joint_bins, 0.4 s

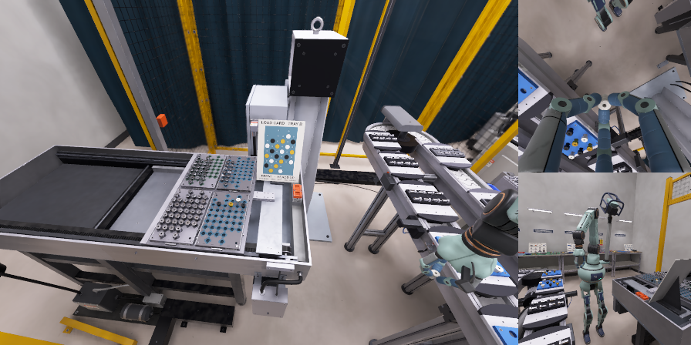R joints 44 6 126 5 43 -67, 258 -250 98, -1 -1 -100, 94 34 -1, 12, tips 0 -14 145, 12 7 145, -13 7 145. Torso joints 302. Base. Camera 54 212 626, 75 1 -66, 2 -100 0

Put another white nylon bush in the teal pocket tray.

73 130 123 121 129 156 0 128 128 128 128 128 128 128 128 128 128 128 128 128
